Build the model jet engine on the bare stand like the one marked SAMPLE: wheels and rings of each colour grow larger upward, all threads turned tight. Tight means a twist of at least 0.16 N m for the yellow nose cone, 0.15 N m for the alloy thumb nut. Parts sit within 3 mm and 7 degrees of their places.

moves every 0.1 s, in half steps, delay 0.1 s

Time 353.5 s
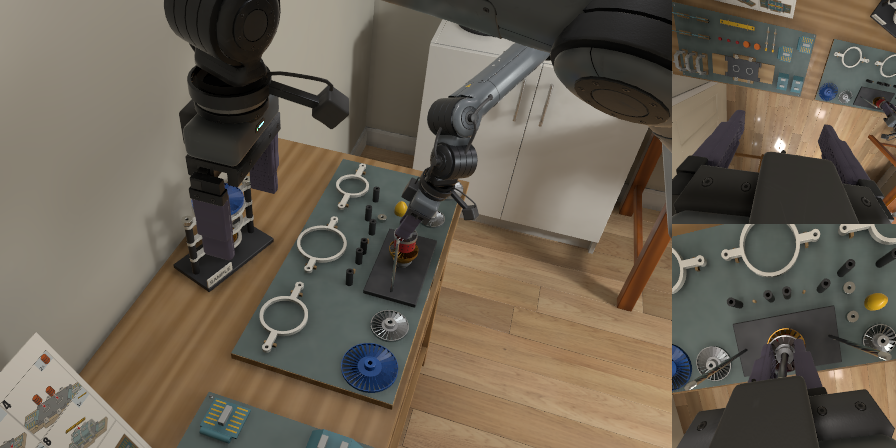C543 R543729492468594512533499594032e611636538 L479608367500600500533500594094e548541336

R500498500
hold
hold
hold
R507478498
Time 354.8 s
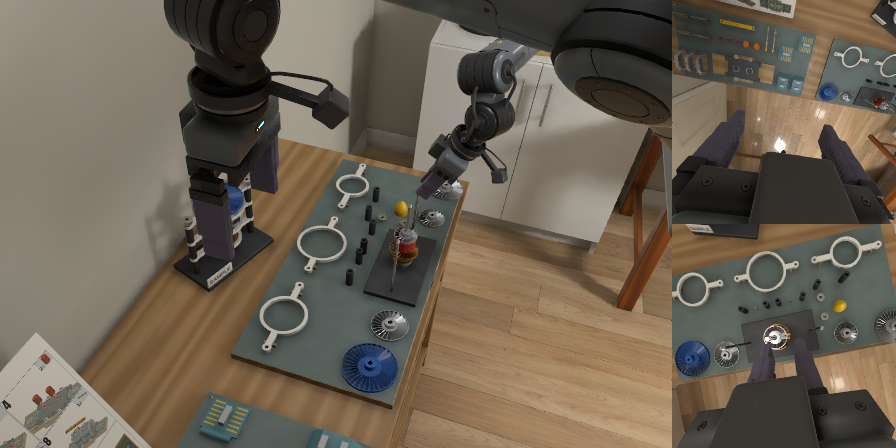C543 R550702497459590517536499593027e617626546 L479608367500600500533500594094e548541336

R474542586505504510500
R469554589504504512500
R467558588504504512500
R469560587504502512500e526502504
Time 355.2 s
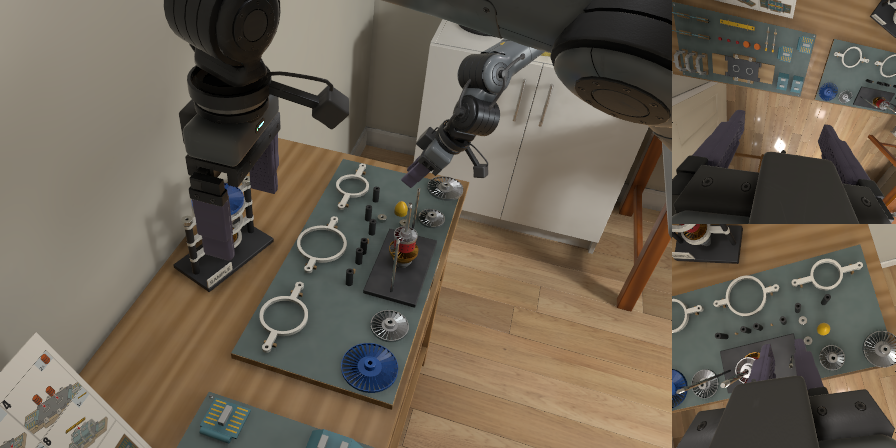C543 R545712516453586521540499592027e630625551 L479608367500600500533500594094e548541336

R467560586506502515500e515506501
R467558588506504515500e506514496
R470558585504504512500e496520492
R471558583504504512500e489524488
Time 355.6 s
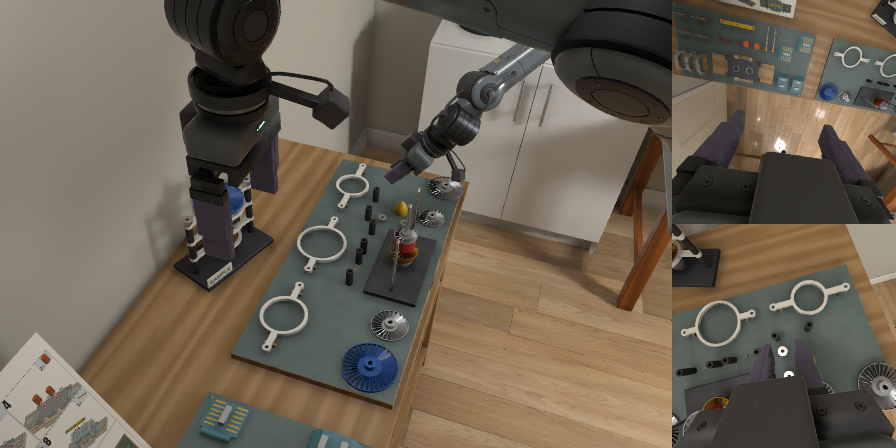C543 R538725535446580526543499590027e633627551 L479608367500600500533500594094e548541336

R472556577504504512500e484526484
R481546553503502509500
R489536528503502505500
R494522511501500503500
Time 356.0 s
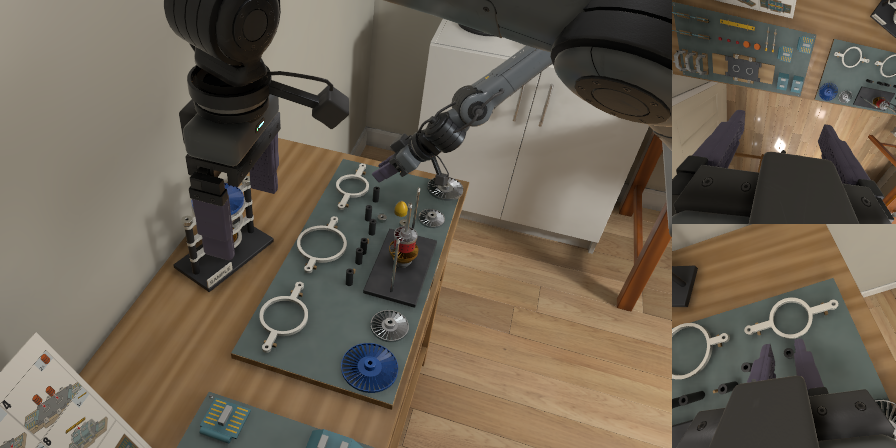C543 R533736549441575530545500589027e630632548 L479608367500600500533500594094e548541336

hold
hold
hold
R498520499
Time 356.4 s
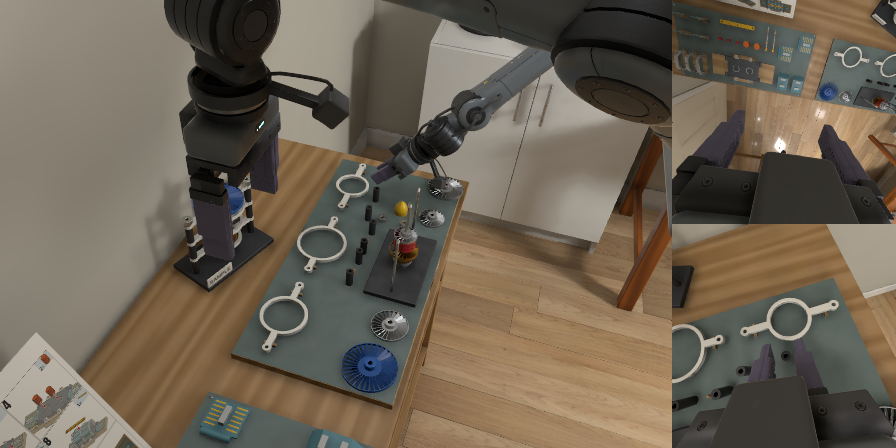C543 R532738550441575530545500590027e629634547 L479608367500600500533500594094e548541336

R496540499
R497546497
R498542499
R497534501
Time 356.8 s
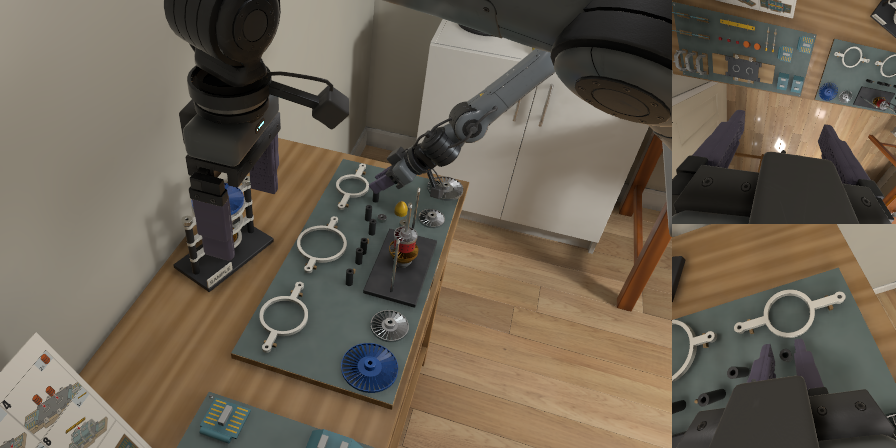C543 R532746550441575530545500590027e627638543 L479608367500600500533500594094e548541336

R498526499
R500512500
hold
hold
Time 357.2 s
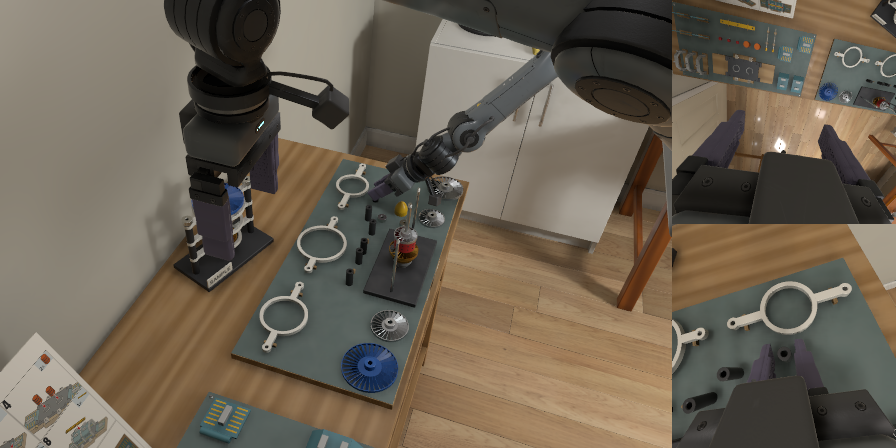C543 R531750550441575530545500590027e625642540 L479608367500600500533500594094e548541336

hold
R498500499500500500473
hold
R500500500
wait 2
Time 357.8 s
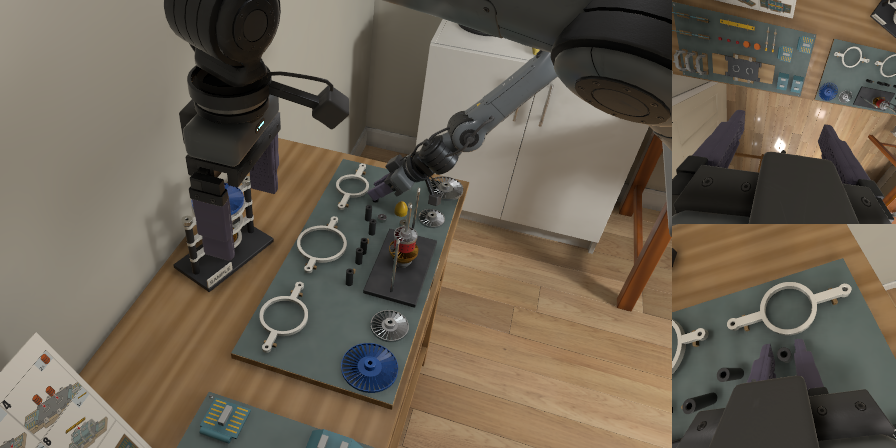C543 R531750550441575530545500590026e625642540 L479608367500600500533500594094e548541336

hold
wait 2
R500498500
R500482500e501486511
R499462496e508474520
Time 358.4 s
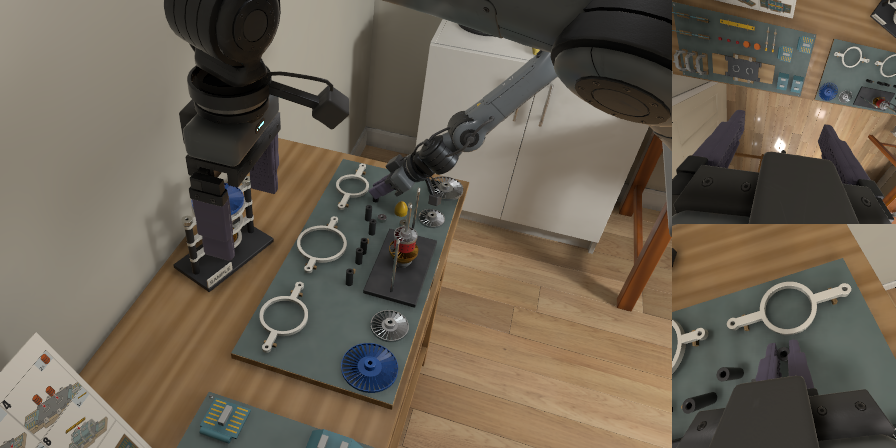C543 R531750550441575530545500590015e625642541 L479608367500600500533500594094e548541336

R500442481e517466527
R502432461500498500500
R504424444500496500500
R503424434500496500500
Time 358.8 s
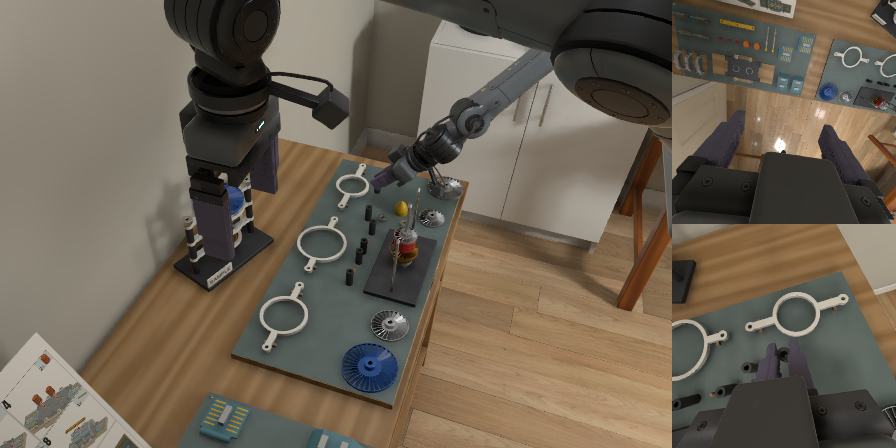C543 R532738545440575529544500590015e628635546 L479608367500600500533500594094e548541336

R503428427500496500500
R504432423500496500500e503478509
R504434419500496500500e496482507
R505440415500496500500e491492501
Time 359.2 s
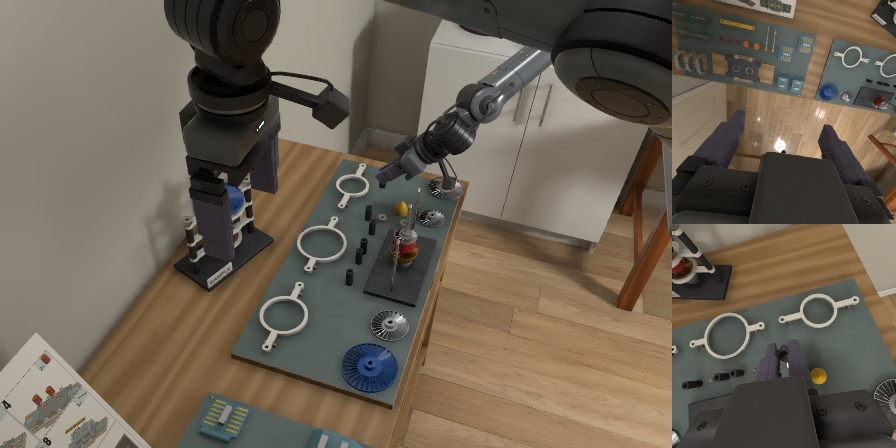C543 R533722529439575528541500591015e631629549 L479608367500600500533500594094e548541336

R506448411500496500500e485502495
R505452409500496500500e476508490
R504460404500496500500e468518483
R505466403500496500500e462530475
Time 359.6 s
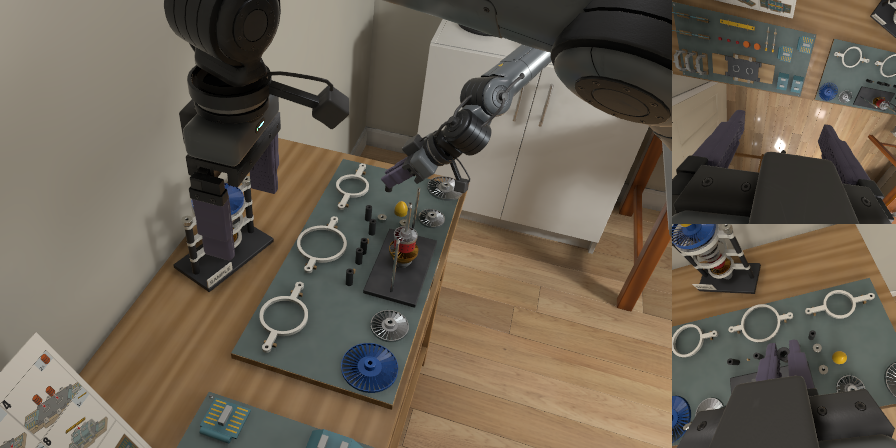C543 R534709509438575526538500592015e628629549 L479608367500600500533500594094e548541336

R506476399500496500500e459542465
R506484399500496500500e458554455
R505498401501496498500e457562444
R507510410501496498500
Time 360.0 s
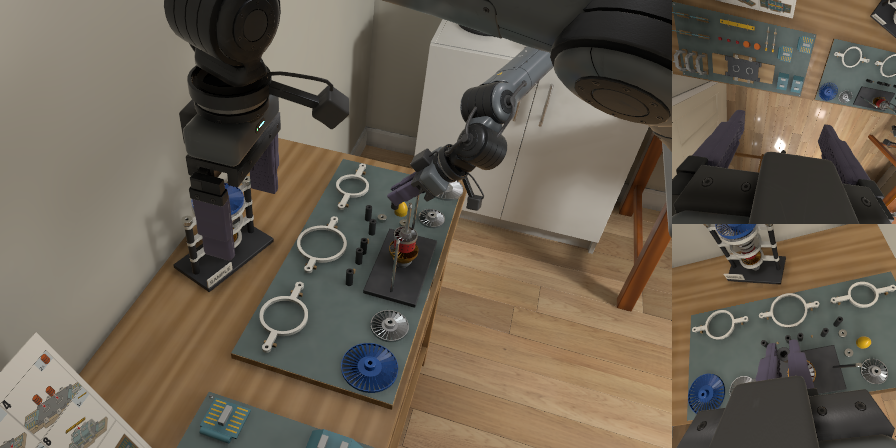C543 R535703487437574523535500594015e619638541 L479608367500600500533500594094e548541336

R505516434
R504520461
R501512484
hold
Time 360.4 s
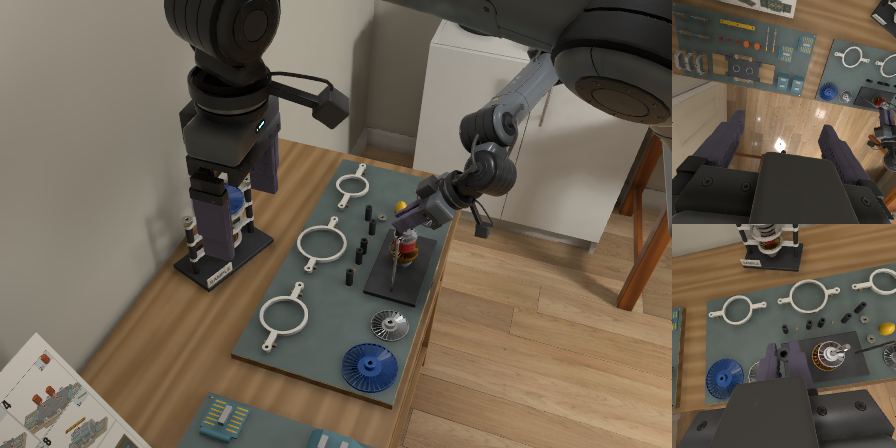C543 R536706472438575523533499594015e613647532 L479608367500600500533500594094e548541336

hold
hold
R500502500
R500504500
R498508499497498501500
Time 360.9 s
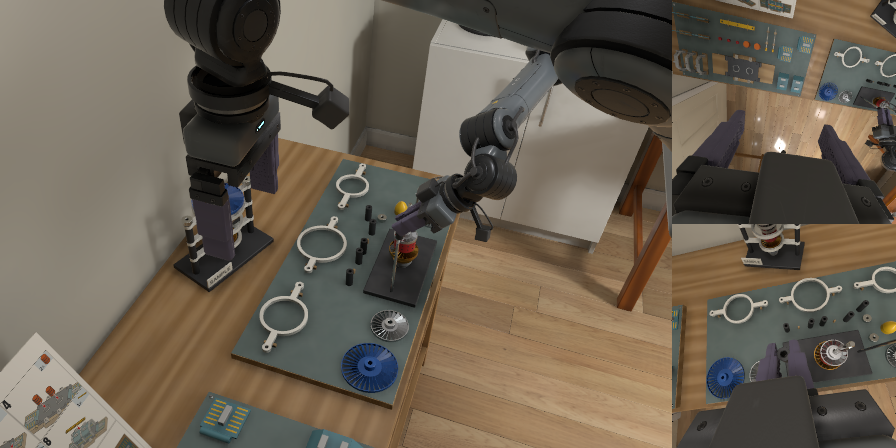C543 R536707471438575523533499594015e613646532 L479608367500600500533500594094e548541336

R500510500
R499510502500500500500
R501512498
R501510498
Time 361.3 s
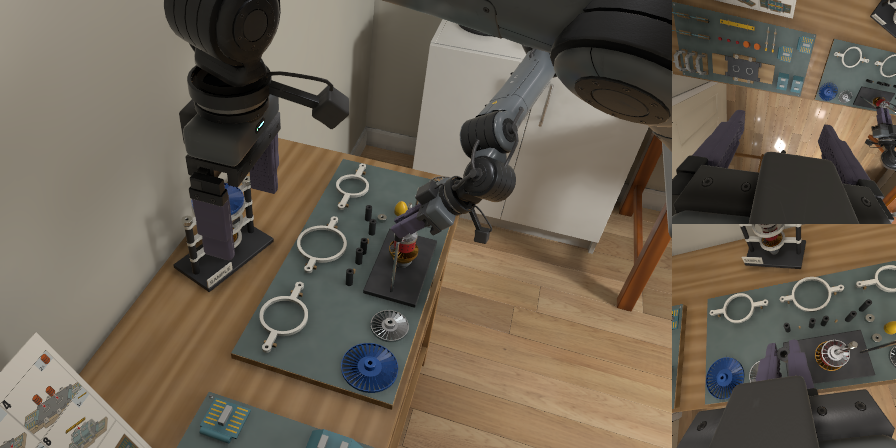C543 R536709472437575522533500594015e610643533 L479608367500600500533500594094e548541336

hold
R500502500
hold
hold
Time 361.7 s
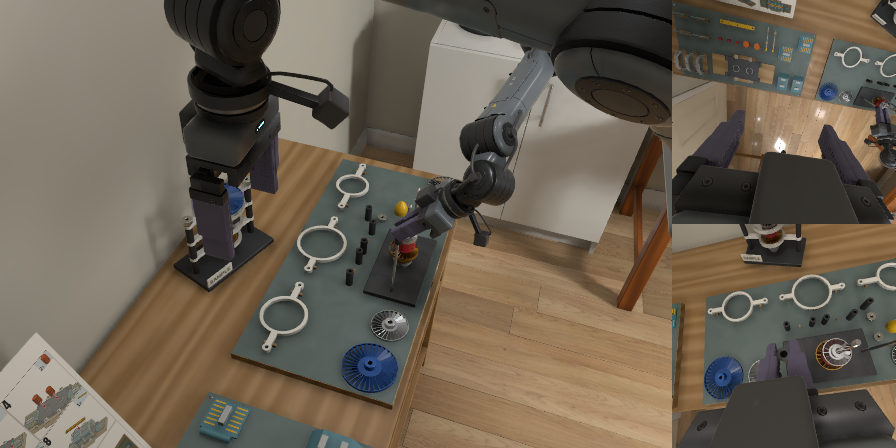C543 R536710471437575522533500594015e610642533 L479608367500600500533500594094e548541336

R501522498
R501548498
R501568498e454472487
R501580498e453480478
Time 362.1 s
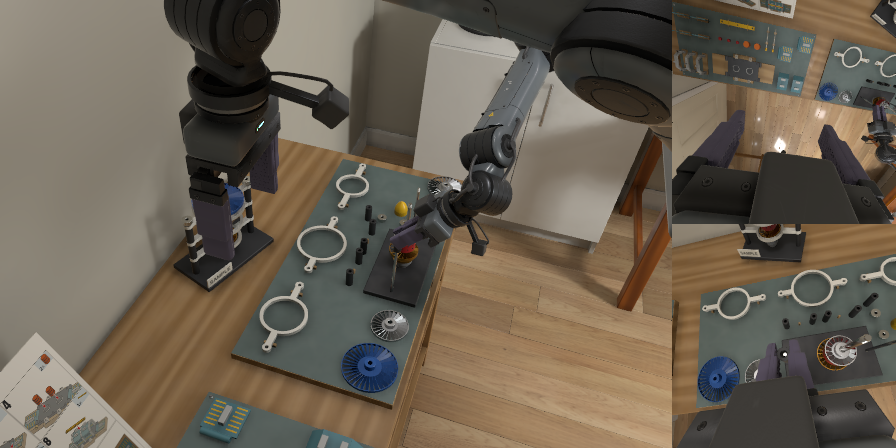C543 R536717471437574522533500594015e606640533 L479608367500600500533500594094e548541336

R501586498e461494470
R503586499e470508465
R501580498e476514465
R501570498e483520467
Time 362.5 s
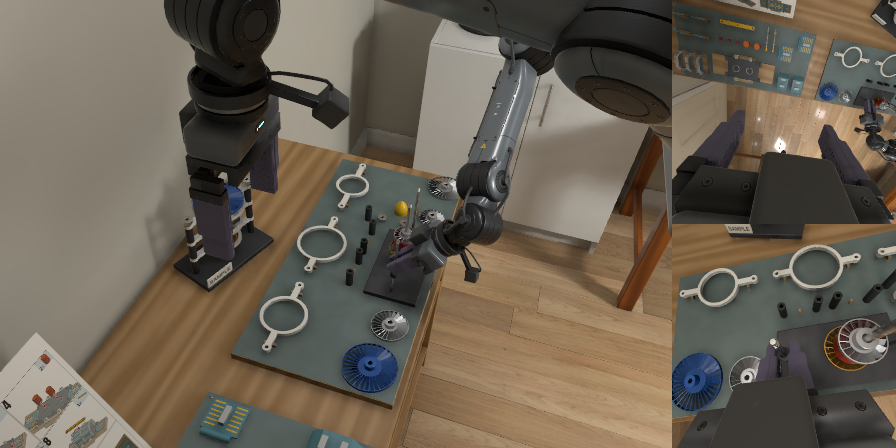C543 R536736471437575522533500594015e597638526 L479608367500600500533500594094e548541336

R503552499
R503532499500498500511
R501514498
R501504498
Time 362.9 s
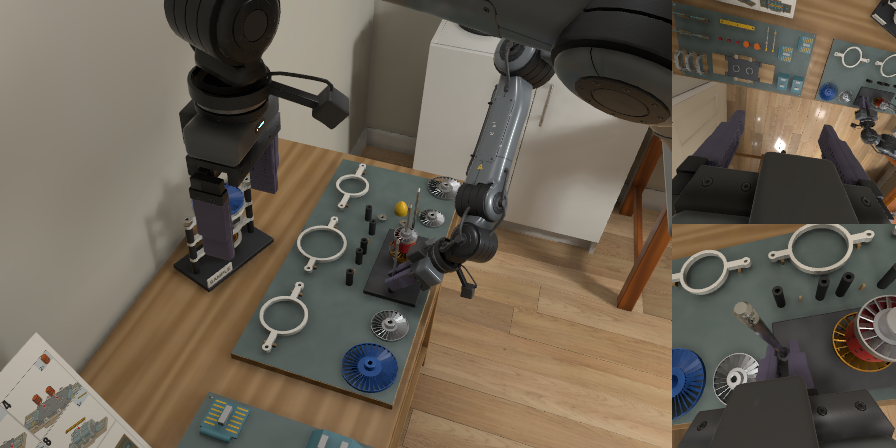C543 R536746471437574521532500595015e594642520 L479608367500600500533500594094e548541336

hold
hold
hold
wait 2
R514484496
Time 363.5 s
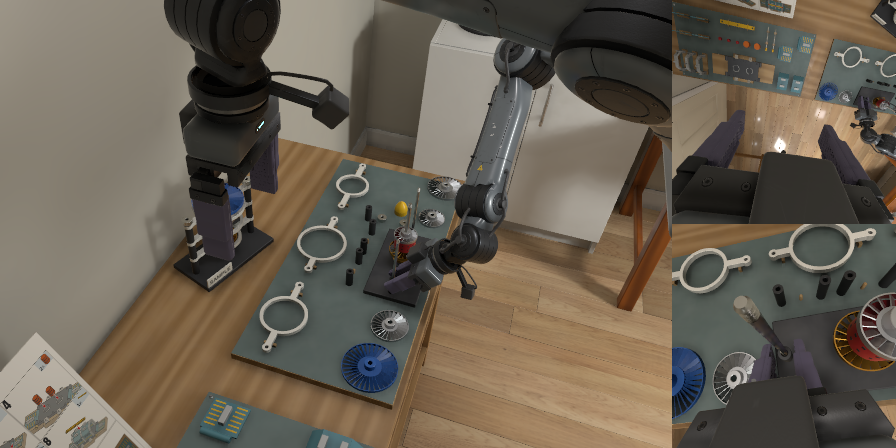C543 R536747471437575521532500595026e594642520 L479608367500600500533500594094e548541336

R530466493
R539448498
R539434509500496500500e511458544
R541422524500494500500e513440555
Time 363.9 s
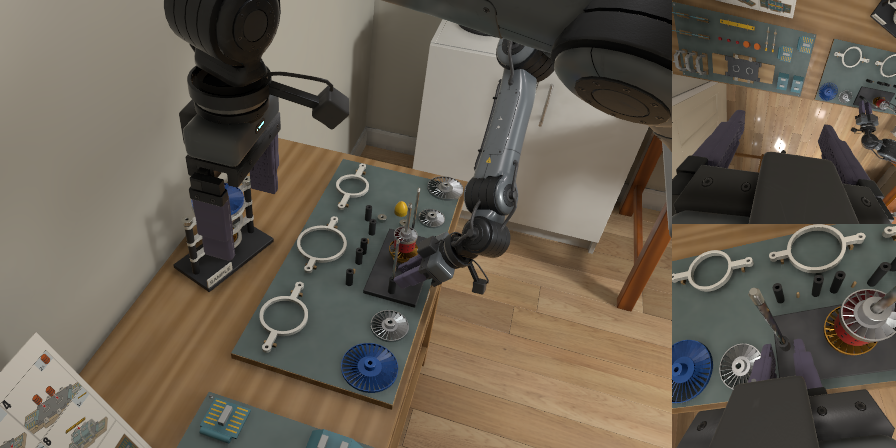C543 R542740470437575521532500595026e596639524 L479608367500600500533500594094e548541336

R538414538500494500500e522428562
R534416551500492500500
R525420563500492500500e550420567
R517430575500492500500e584438572
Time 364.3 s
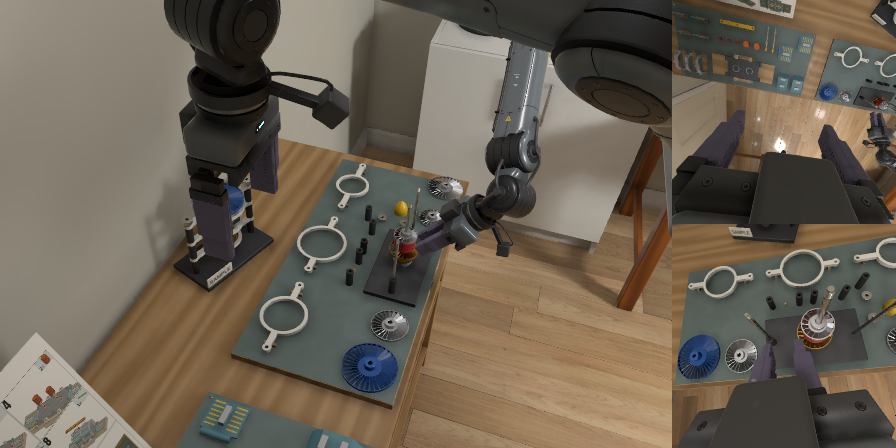C543 R550721478436575517527501596026e601623537 L479608367500600500533500594094e548541336

R508440585500492500500e614458569
R491458592500492500500e621476555
R474476597502492501500e610492536
R464500598502494501500e577498521
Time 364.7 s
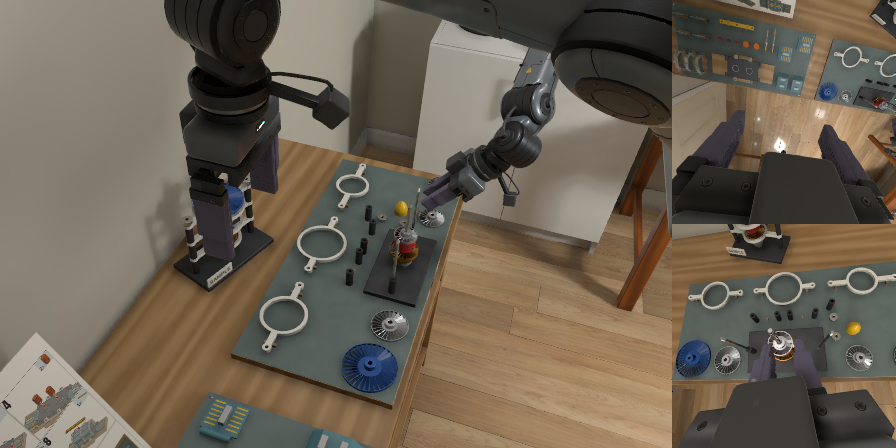C543 R552708496435575513521501598026e624613552 L479608367500600500533500594094e548541336

R459520594500494500500e535498507
R451536585499492502500e502498501
R448550575499492502500
R447562565500492500500
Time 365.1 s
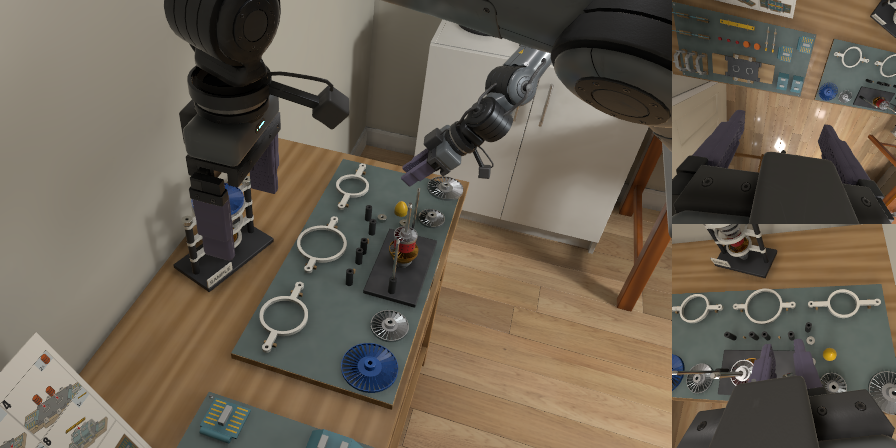C543 R542712517434575510515500599026e633613555 L479608367500600500533500594094e548541336

R448572555500492500500
R453580541500494500500
R461580529500494500500e447544470
R473564517e456536473
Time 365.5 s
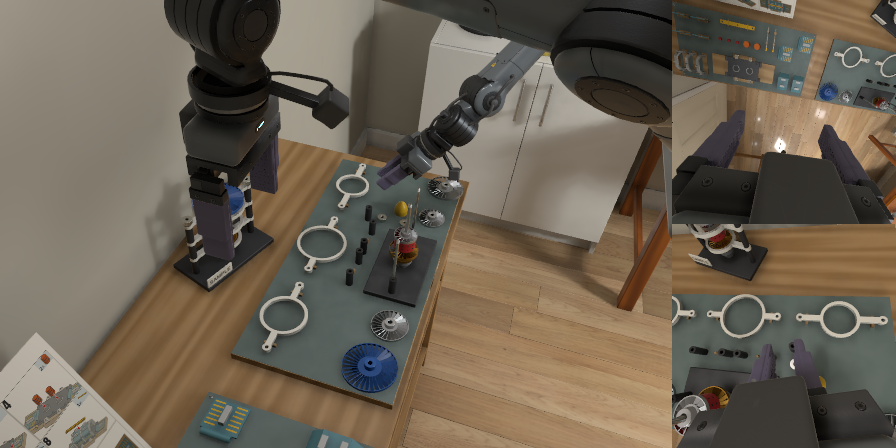C543 R531727530434575506510500600026e624620551 L479608367500600500533500594094e548541336

R484544505500498500500
R494524500500498500500
hold
hold
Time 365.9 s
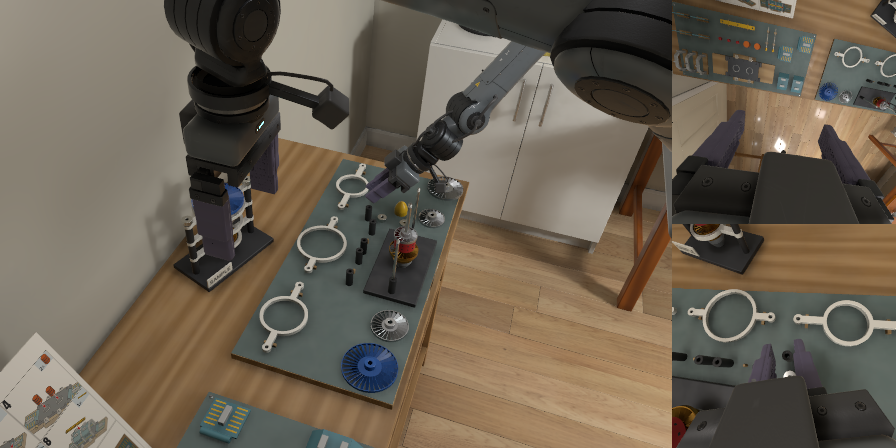C543 R527738532433574504507501600026e617626546 L479608367500600500533500594094e548541336

hold
R501522498
R498540499
R497546497
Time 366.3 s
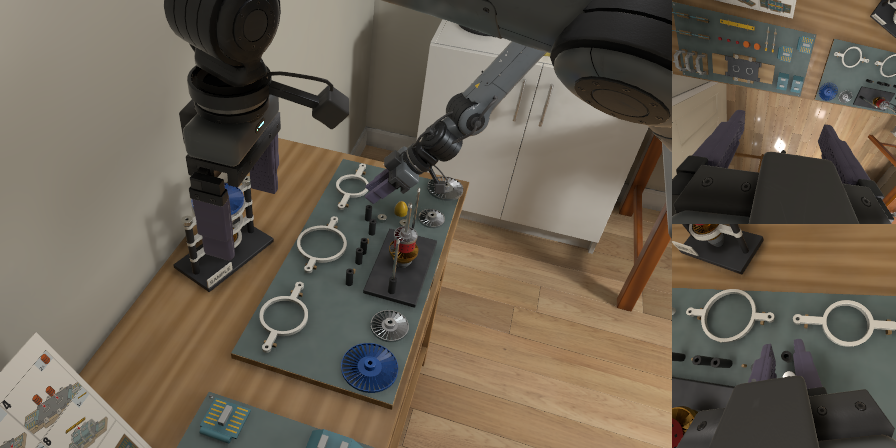C543 R527740532433574504507500600026e617627545 L479608367500600500533500594094e548541336

R496542499
R499534497
R498524499
R497512501
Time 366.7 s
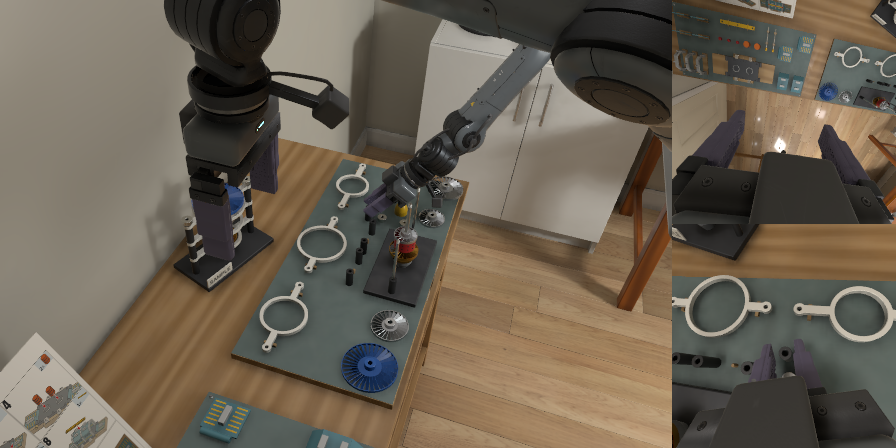C543 R526749531433574504507501600026e614634541 L479608367500600500533500594094e548541336

hold
hold
R501500503
hold
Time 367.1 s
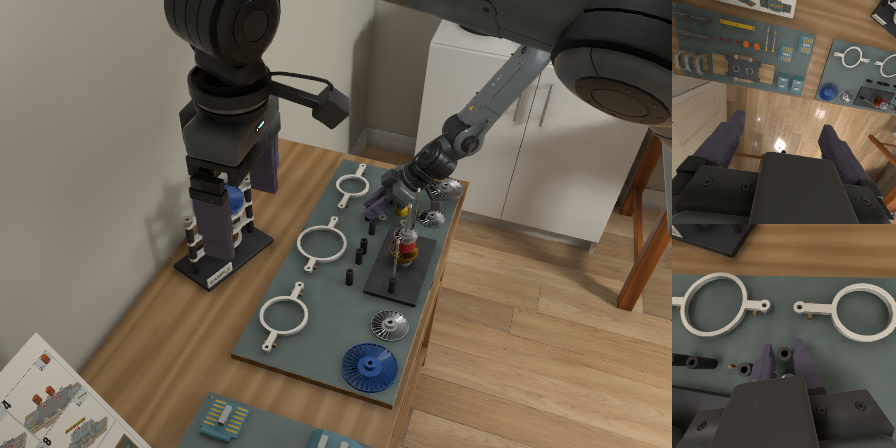C543 R526750531433574504507501600026e614636540 L479608367500600500533500594094e548541336

hold
R500500500500500500474
hold
hold
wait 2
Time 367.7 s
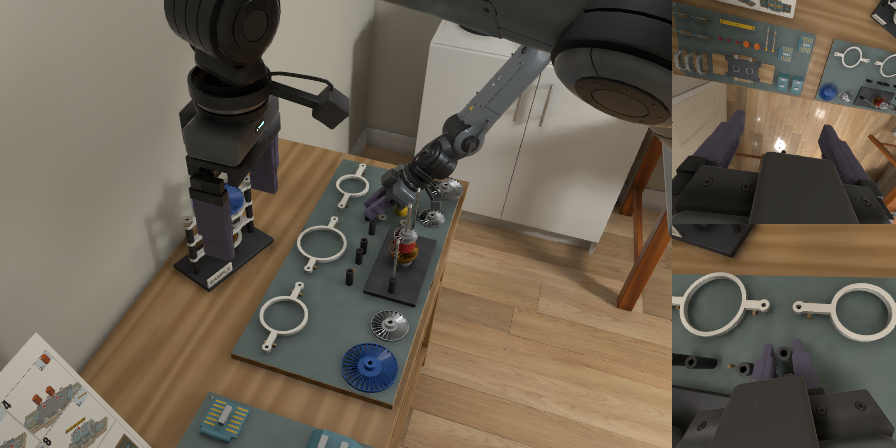C543 R526751532433574504507501600016e614636540 L479608367500600500533500594094e548541336

hold
R500490500e499488504
R500474500e500476513
R499452502500504500500e509462524
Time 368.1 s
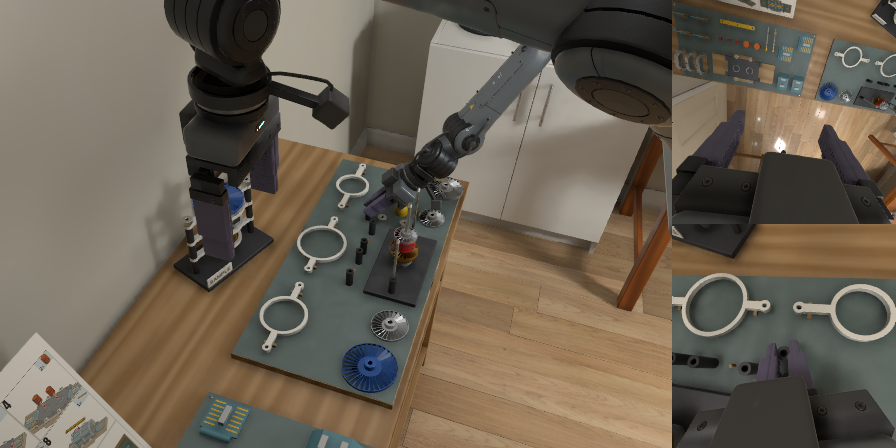C543 R526749531433574504507501600015e614635540 L479608367500600500533500594094e548541336

R503432499500508500500
R506416496500510500500
R511408491500512500500
R520406483500512500500e538446532
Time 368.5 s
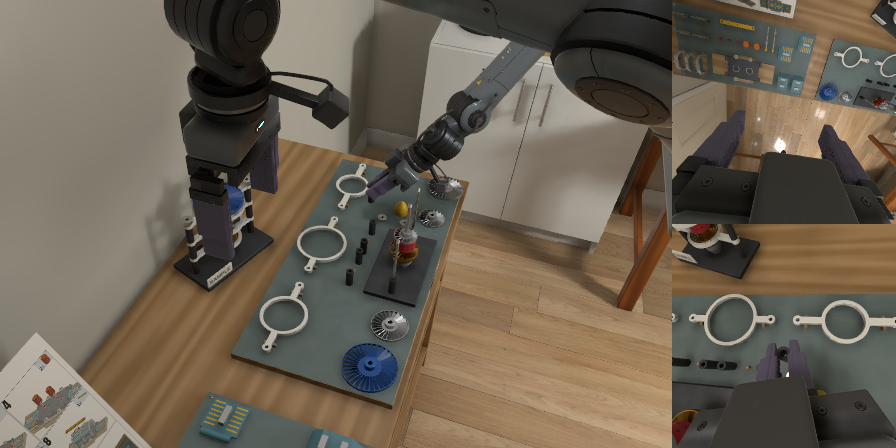C543 R527733531434574509513500599015e618625547 L479608367500600500533500594094e548541336

R532412475500512500500e540452526
R543422466500512500500e543460523
R554434457500514500500
R561448450500514500500
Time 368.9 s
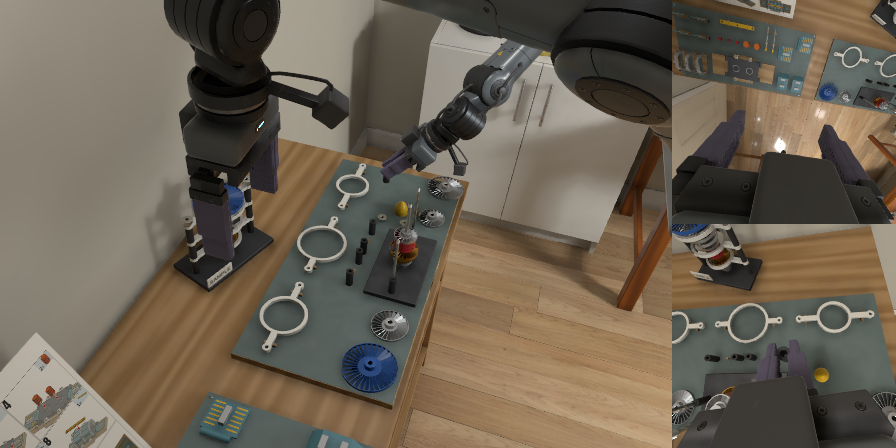C543 R535714524435574515523500597015e628614553 L479609367500600500533500594094e548541336

R562464447500512500500
R556480451500510500500
R541494465500508500500
R523502480e498502499
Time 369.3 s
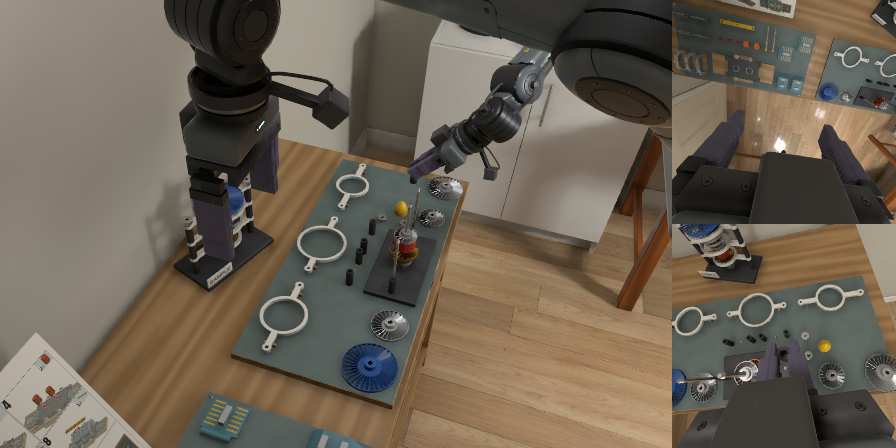C543 R548706514436574521531500595015e635613555 L479608367500600500533500594094e548541336

R509502492500502500500
hold
hold
R500502500
R500506500
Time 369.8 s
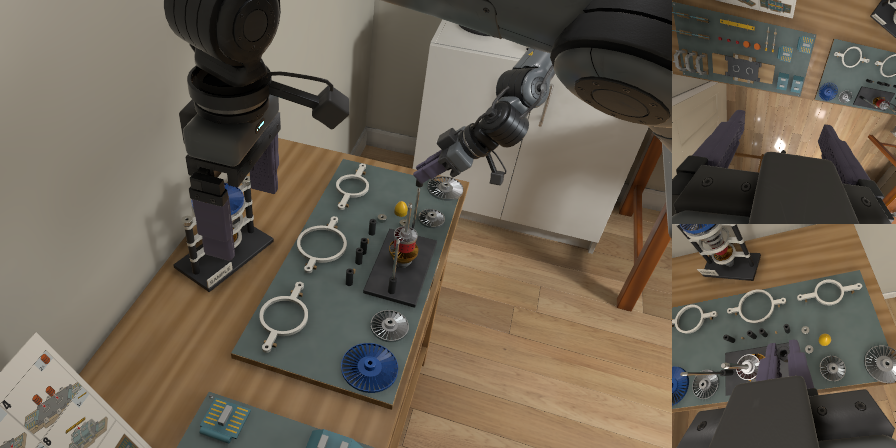C543 R550707512437574522533500594015e634613555 L479608367500600500533500594094e548541336

R503510499
R503512499
R500510500
R500510500
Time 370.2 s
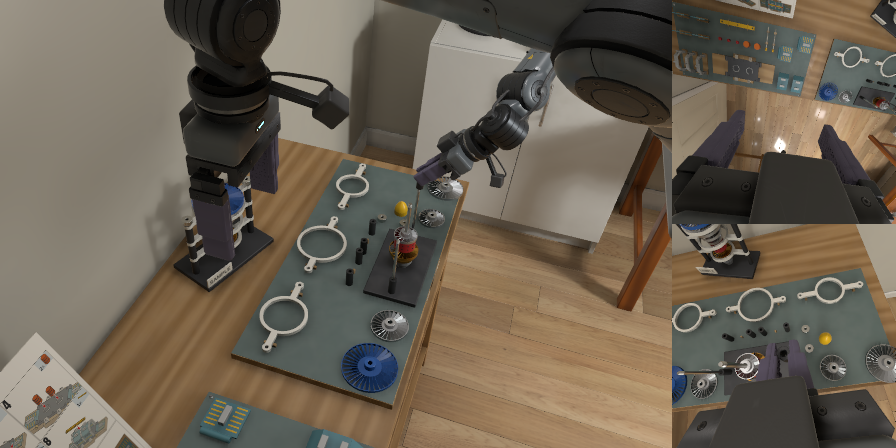C543 R550709512437574522533500595015e634614554 L479608367500600500533500594094e548541336

R500510500
R500508500
hold
R500500500498500499500
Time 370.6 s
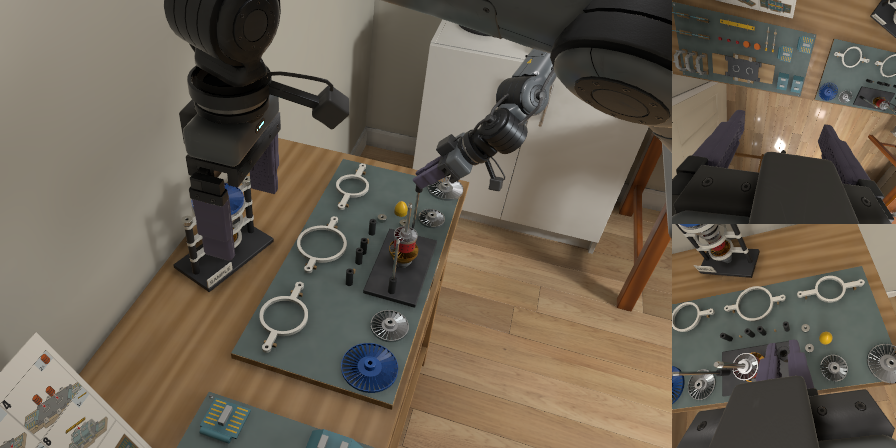C543 R550711512437574522533500595015e633615554 L479608367500600500533500594094e548541336

hold
hold
R500524500
R500548500
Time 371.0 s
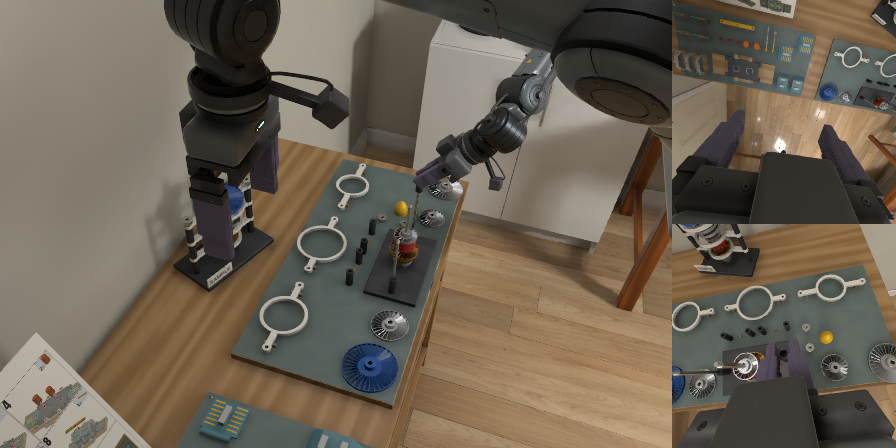C543 R550711512437575521533501595015e634615554 L479608367500600500533500594094e548541336

R500568500
R500580500
R501584498
R500584500
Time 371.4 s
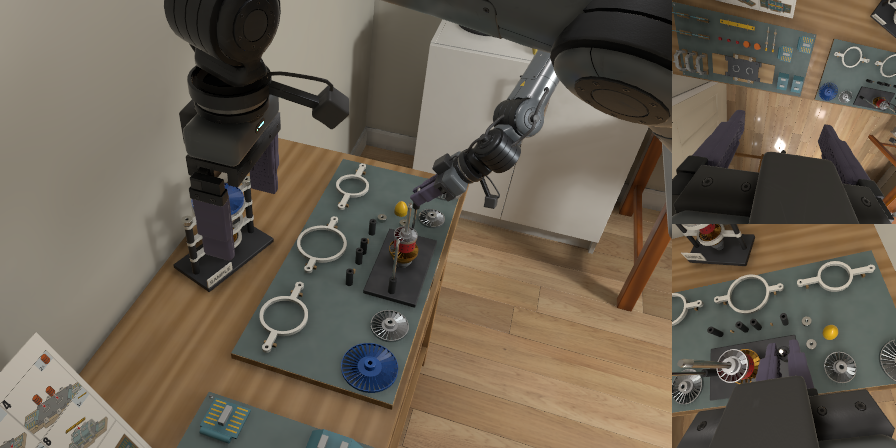C543 R550725512437575521533501594015e628623551 L479608367500600500533500594094e548541337

R502580501
R503572499
R501552498
R501532498500500500511
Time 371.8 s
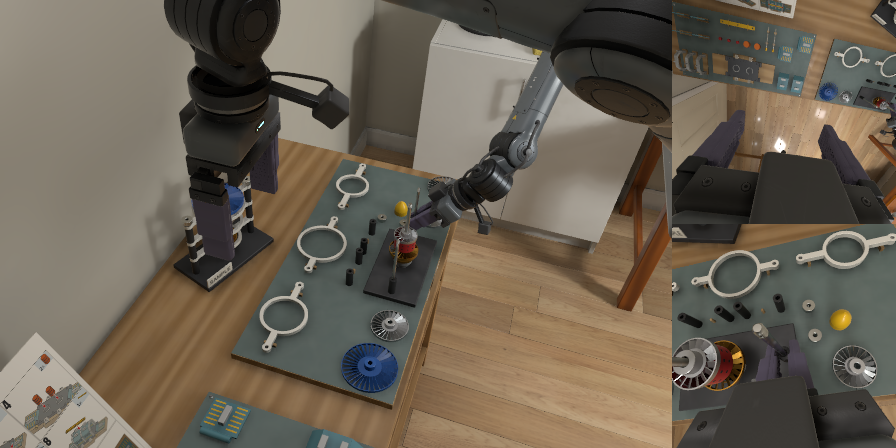C543 R550743512437575521533501595015e623634545 L479608367500600500533500594094e548541337

R502514501
hold
hold
hold
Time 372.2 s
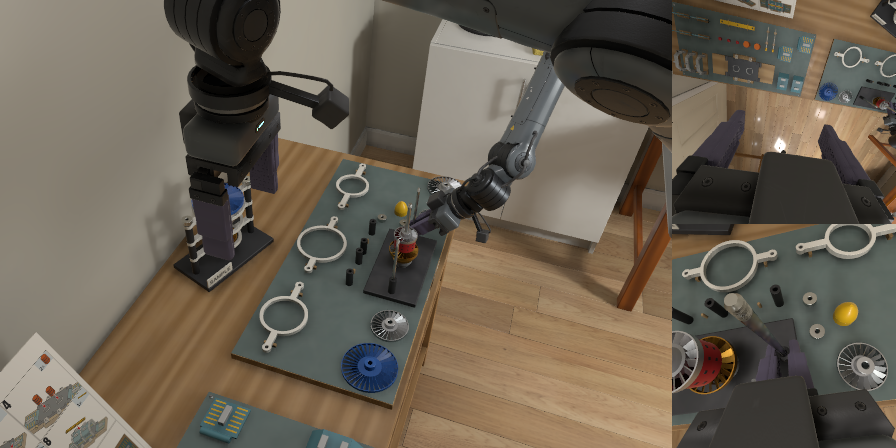C543 R550747512437574521533501595017e622636543 L479608367500600500533500594094e548541336

hold
hold
hold
R512484496
R526468492e534488518
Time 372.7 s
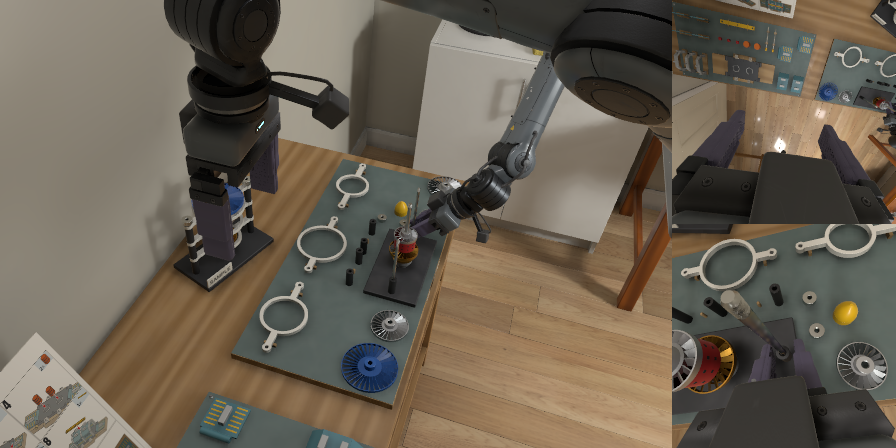C543 R551747512437575521533501595026e622636543 L479608367500600500533500594094e548541336

R535452490
R535436489
R526418492
R519408494
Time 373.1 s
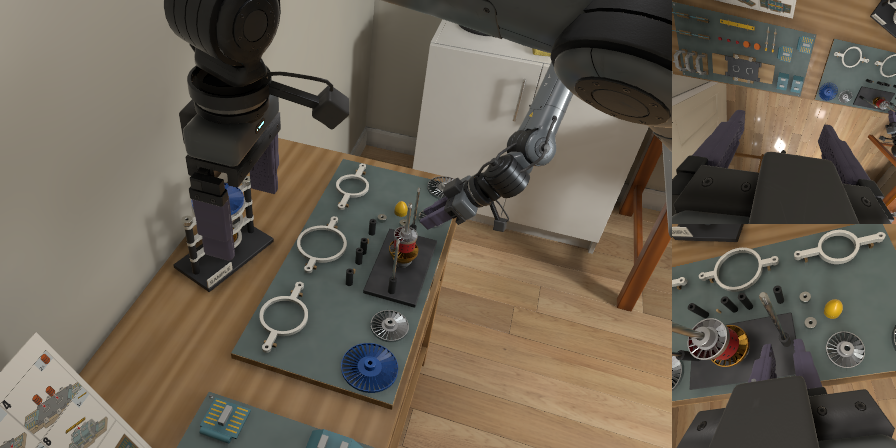C543 R558734509437575521533501594026e630632548 L479608367500600500533500594094e548541336

R512402496e542446526
R509400497e541442524
R512404496
R515414494
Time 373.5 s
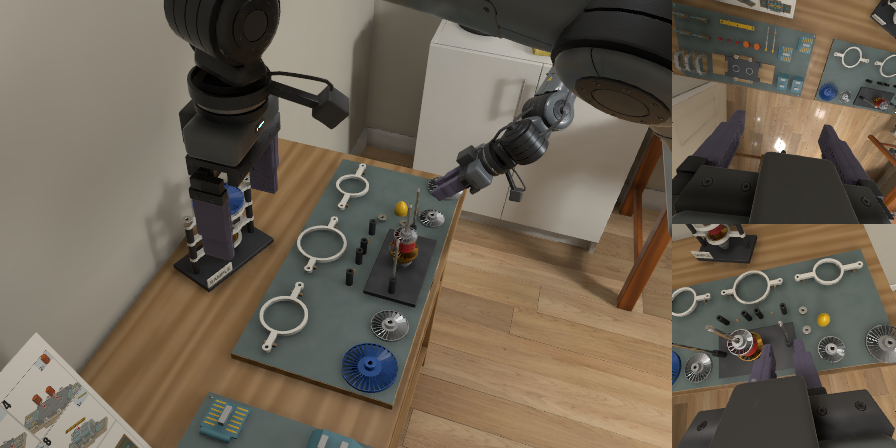C543 R561712508437575521533501595026e640620554 L479608367500600500533500594094e548541336

R509436497
R504458499
R503480499
hold
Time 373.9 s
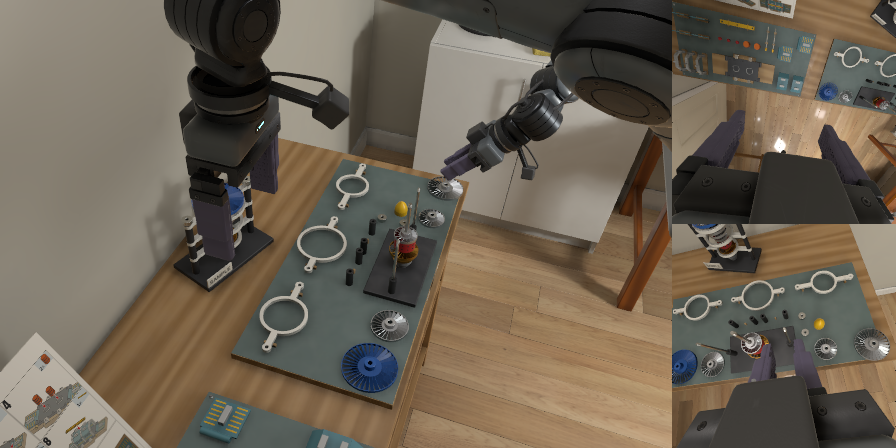C543 R563699507437575521533501595026e648613556 L479608367500600500533500594094e548541336

hold
hold
R500500500
B504501500
B516502500
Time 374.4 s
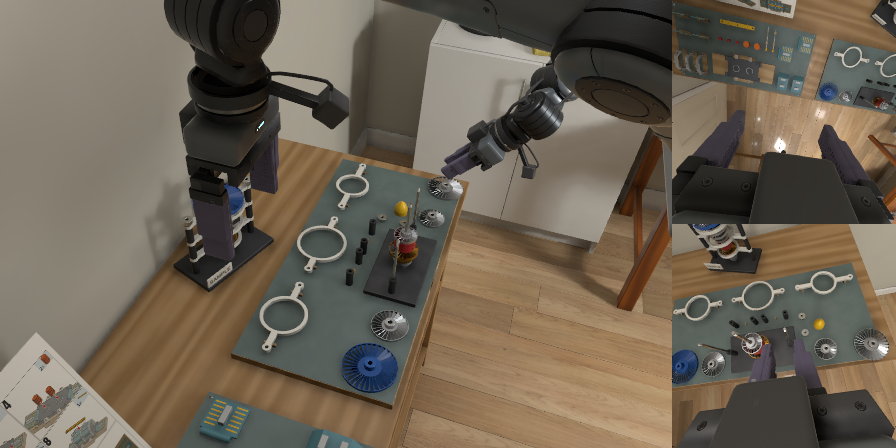C543 R563699507437575521533501595026e649613556 L479608367500600500533500594094e548541336

B531502500
B544503501
B551504501
B551504501
